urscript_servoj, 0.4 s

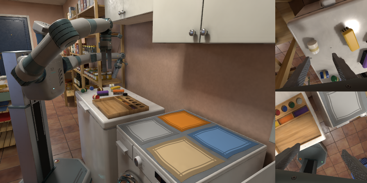R joints 123 28 -91 101 -58 98 -104, 513 -95 347, 0 0 -100, 0 -100 0, 128. L joints 112 80 -113 57 -81 115 2, 381 760 125, -35 -24 -91, 42 -90 8, 68. Torso joints 662. Base. Camera 771 -1190 505, -6 96 -27, 100 6 0
servoj([2.1490, 0.4849, -1.5853, 1.7682, -1.0164, 1.7141, -1.8210]) # right
rq_move(0) # right
servoj([1.9576, 1.3964, -1.9766, 0.9970, -1.4098, 2.0115, 0.0315]) # left
rq_move(119) # left
set_torso([0.662])
set_base([0.000, 0.000, 0.0000])

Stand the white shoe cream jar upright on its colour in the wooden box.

servoj([2.1494, 0.4857, -1.5853, 1.7700, -1.0162, 1.7134, -1.8202]) # right
servoj([1.9156, 1.3619, -2.0802, 0.9211, -1.3984, 1.9410, 0.0101]) # left
